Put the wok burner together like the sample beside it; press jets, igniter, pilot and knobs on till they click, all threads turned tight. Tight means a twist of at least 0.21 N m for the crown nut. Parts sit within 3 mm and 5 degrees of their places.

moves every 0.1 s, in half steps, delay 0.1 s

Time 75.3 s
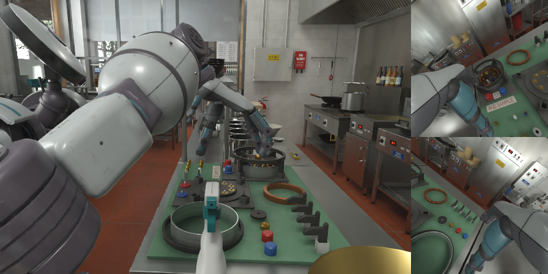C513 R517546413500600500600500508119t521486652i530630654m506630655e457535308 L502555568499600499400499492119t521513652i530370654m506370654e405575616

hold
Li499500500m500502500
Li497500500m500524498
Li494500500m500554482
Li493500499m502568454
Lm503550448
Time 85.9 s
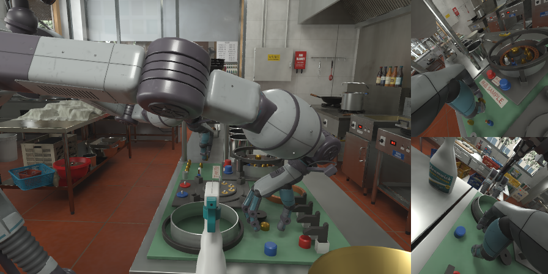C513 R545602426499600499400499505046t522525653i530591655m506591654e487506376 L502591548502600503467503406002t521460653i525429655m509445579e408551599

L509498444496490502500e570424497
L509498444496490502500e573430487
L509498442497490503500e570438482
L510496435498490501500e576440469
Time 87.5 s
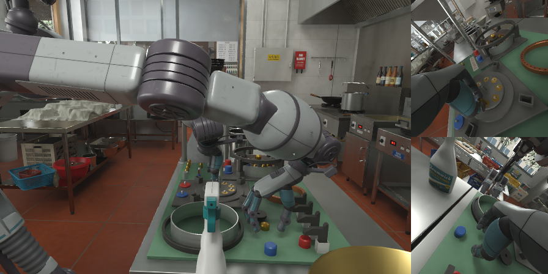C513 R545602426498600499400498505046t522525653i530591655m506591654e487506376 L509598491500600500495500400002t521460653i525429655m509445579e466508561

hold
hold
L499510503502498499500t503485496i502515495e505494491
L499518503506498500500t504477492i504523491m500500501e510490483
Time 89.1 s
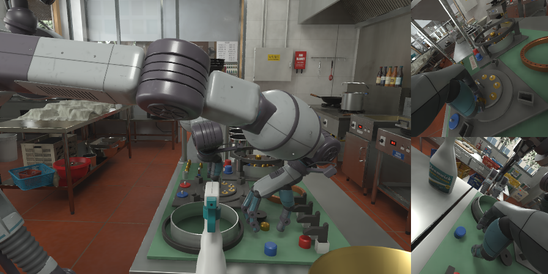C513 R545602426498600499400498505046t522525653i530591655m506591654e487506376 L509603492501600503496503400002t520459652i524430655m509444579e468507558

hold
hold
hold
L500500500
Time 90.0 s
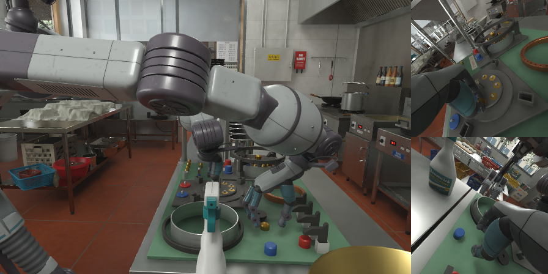C513 R545597426499600499400499506046t522525653i530591655m506591654e487503375 L509603492500600503496503400004t521460653i524429655m509444579e467507558

R535450490500554500500 L491448536500508500500t500500499e480458541
R547470487501556502500 L479456569500512500500t500503500i499495500m500500502e460458571
R554486489503558501500 L472474600500518500500t501507501i499491500m500502508e440462596
R554500490502558499500 L467492620501522502500t501508501i499489500m500501506e425472607
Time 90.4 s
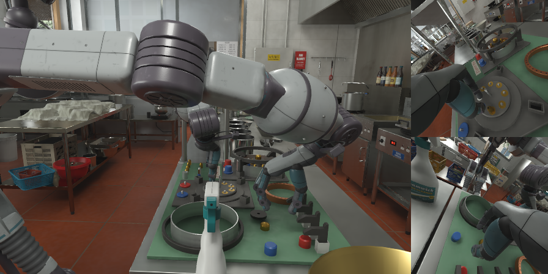C513 R552587424498600500409498540046t522525653i530591655m506591654e486500371 L507594499501600503491503400005t521461652i524427655m509444579e463499567

R554510489499558498500 L465498625501526502500i499492500m500501508e410476611
R551520487499558498500 L466496620500528500500t500502500m500499505e402476603
R542542487501556497500 L465500619500530500500m500499504e390478604
R530566490501552497500 L464502621502530499500m500500503e379486600
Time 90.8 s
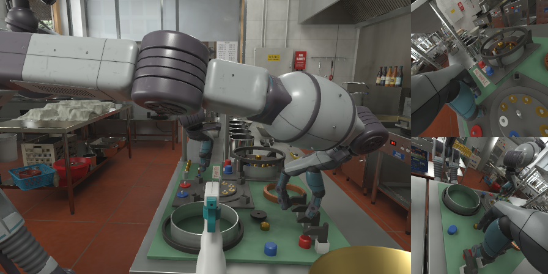C513 R564588422498600500434499575046t522525653i530591655m506591654e486504370 L500592525501600503472503404017t521468653i523417655m509445588e445493589

R517568495501534497500 L466500622502530499500m500500502e368490594
R506566498 L466500622500530500500m500500502e355492588
R499568498t497495502 L469506623500530500500m500500502e345504580
R498568501t497494503 L474508621500530500500e336512570
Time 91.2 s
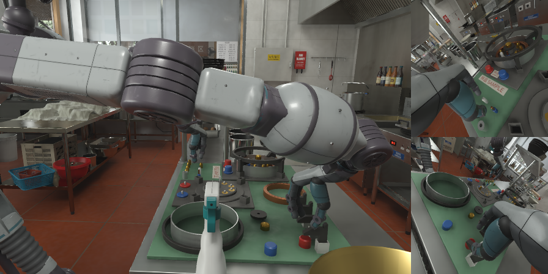C513 R568594420501600500456501590041t523530651i530591655m506591654e485507367 L492592550502600503451503413017t521468653i523416655m509445591e418491609

Rt498493503 L479506621502528499500m500501501e333522556
R501566497t497493503 L479508617500526500500e332532544
Rt497492503m500500501 L481518612500522500500e349538528
Rt496491503 L484534602499518498500e380534513
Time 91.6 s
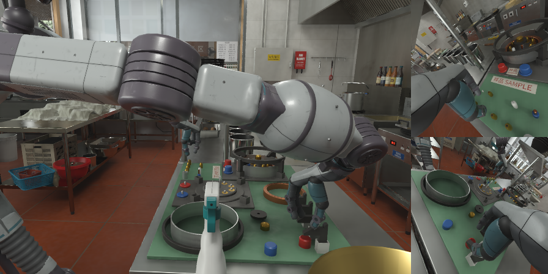C513 R568594420503600497456504590041t523529652i530591655m506591654e485506366 L484593576502600503434503425017t521468653i523416655m509446593e383495622

Rt496490503 L493546568501512497500e433518506
L505548533502508499500e478510500
Rt496490502 L514532507
hold
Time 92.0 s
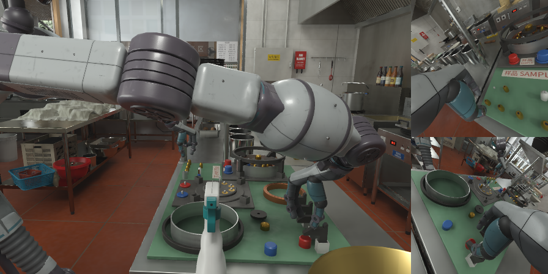C513 R567594421504600497456505590043t522527653i530591655m506591655e485506365 L480601591503600503426504433017t521468653i523416655m509446593e368500623

Rt495489502
Rt495488502
Rt494487502
hold
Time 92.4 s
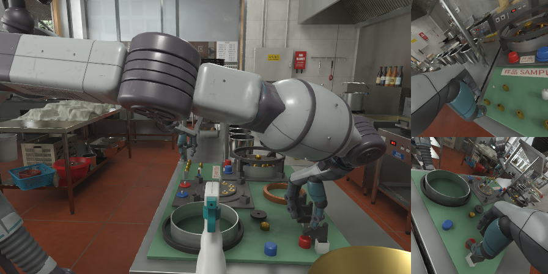C513 R568594421504600497456505590042t523528653i530591655m506591655e485506365 L480602592504600503426505433017t521468653i523416655m509446593e368500623

Rt494487501 L516504498
Rt493487501 L518506497
Rt493486501 L521508498
Rt493486501 L521508498
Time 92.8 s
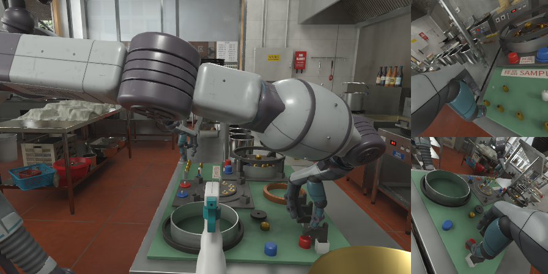C513 R568594421503600497456505590043t523527653i530591655m506591655e485506365 L481602591504600503426505433017t521468653i523416655m509446593e369500623

Rt493486501 L518506497
Rt493485501
Rt492486501
hold
